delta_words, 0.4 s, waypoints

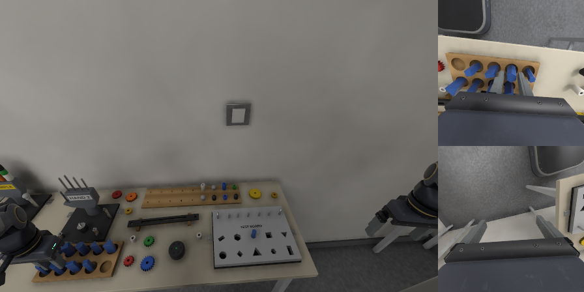R 496 506 258, 0 100 0, -99 0 10, 110. L -491 601 213, 0 100 0, -100 0 -9, 30. Base. Camera 659, 0 60 80, 100 0 0

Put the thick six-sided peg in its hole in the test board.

R down 1 L down 10 tipaway 0 close 30 B500500500
